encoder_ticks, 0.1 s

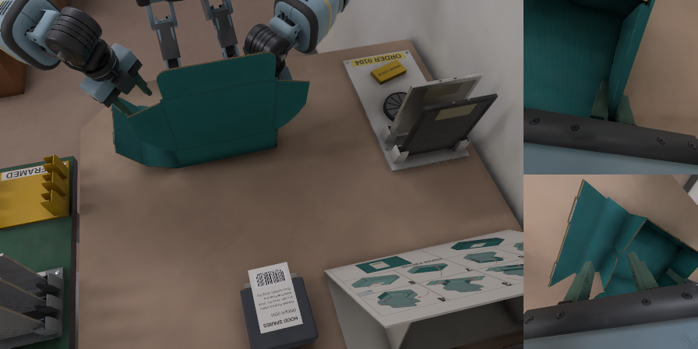R joints 112 45 -71 95 98 -95 13, 533 -213 146, -7 25 -97, -59 77 24, 52. L joints 112 19 -89 82 82 -87 59, 560 76 34, 0 0 -100, 6 100 0, 8. Torso joints 358. Base. Camera 1147 -126 799, -47 15 -87, 31 95 0
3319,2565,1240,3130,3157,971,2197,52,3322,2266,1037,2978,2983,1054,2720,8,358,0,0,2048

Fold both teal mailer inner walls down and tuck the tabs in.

3298,2628,1263,3123,3180,982,2226,52,3319,2263,1034,2975,2981,1054,2722,0,358,0,0,2048
